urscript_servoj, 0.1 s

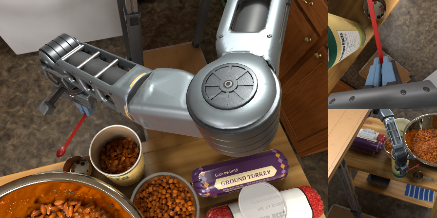R joints 27 92 113 115 104 70 -105, 430 -456 213, 8 -5 -100, -64 -77 -1, 8. Torso joints 480. Camera 741 -337 838, -38 13 -92, 26 97 3
servoj([0.4660, 1.5981, 1.9807, 1.9994, 1.8198, 1.2191, -1.8315])
rq_move(234)
set_torso([0.480])

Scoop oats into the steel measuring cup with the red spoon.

servoj([0.4218, 1.6702, 1.8966, 2.0687, 1.7150, 1.2595, -1.8173])
rq_move(240)
